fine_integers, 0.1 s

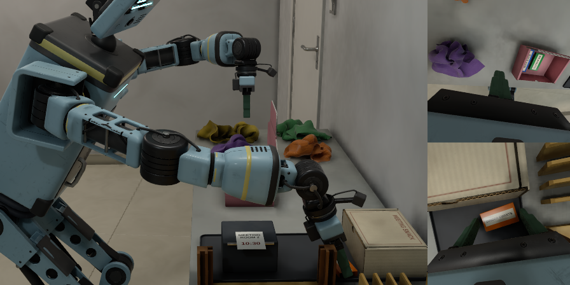R 742 -400 25, 37 7 -93, 16 -99 -1, 87. L 521 257 183, 2 -18 -98, 6 -98 18, 0. Base. Camera 553 -1576 662, -7 95 -30, 100 7 0
74166,-39954,2490,-30391,-2366,-5871,8696,52063,25740,18257,29630,845,218,0,0,0,0

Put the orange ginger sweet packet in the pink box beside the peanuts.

74176,-39970,2490,-30389,-2373,-5862,8398,52074,25709,18274,29631,845,217,32,-2,1,0
